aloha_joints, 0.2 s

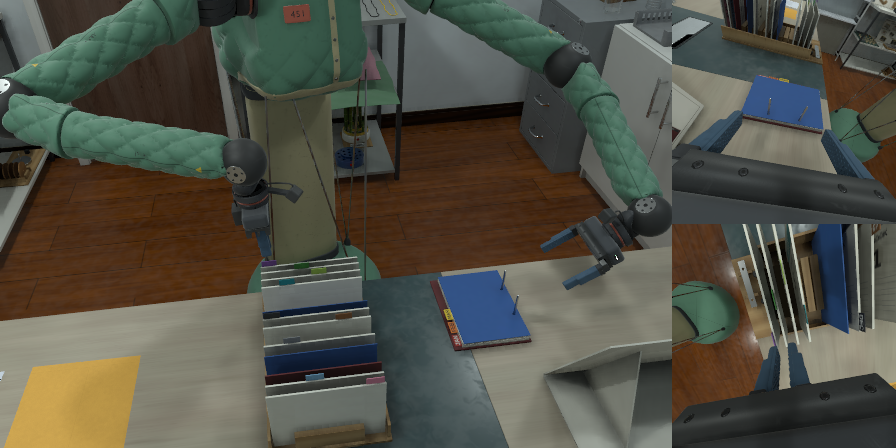R joints 70 64 -82 120 79 -80 -20, 649 -308 226, 2 9 -100, 96 -26 0, 13. L joints 58 44 -71 66 129 -79 82, 856 282 128, -23 -81 -54, -96 27 0, 110. Torso joints 778. Base. Camera 1575 -504 1012, -74 28 -62, 38 92 -3
[1.011, 0.762, -1.232, 1.157, 2.250, -1.375, 1.434, 1.00, 1.215, 1.123, -1.432, 2.092, 1.373, -1.399, -0.340, 0.12, 0.778, 0.000, 0.000, 0.000]

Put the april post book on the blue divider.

[1.010, 0.761, -1.232, 1.155, 2.250, -1.374, 1.432, 1.00, 1.198, 1.112, -1.459, 2.078, 1.340, -1.367, -0.340, 0.05, 0.779, 0.000, 0.000, 0.000]
